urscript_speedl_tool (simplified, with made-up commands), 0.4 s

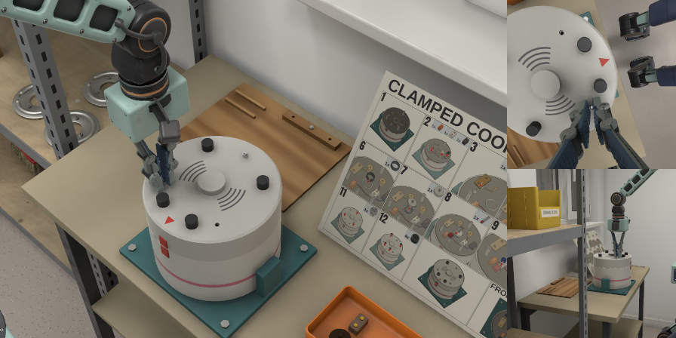R -153 833 717, 0 100 0, -75 0 -67, 8. Base. Camera 1754, -1 75 66, 100 2 0

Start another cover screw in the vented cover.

speedl(in_tool([0.001, 0.000, 0.000, 0.01, 0.01, 2.06]), a=5)
rq_move(255)
set_base([0.000, 0.000, 0.000])
